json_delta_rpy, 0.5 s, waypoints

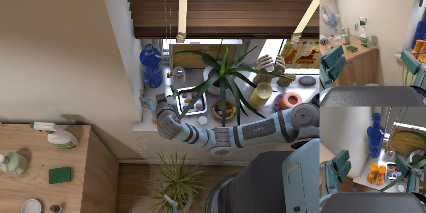R 518 -358 1235, 22 -78 -59, -96 -28 0, 100. L 533 44 1093, 72 -69 0, -69 -72 0, 120. Camera 444 123 2316, 5 -36 -93, -100 -3 -5

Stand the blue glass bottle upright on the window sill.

{"done": true}
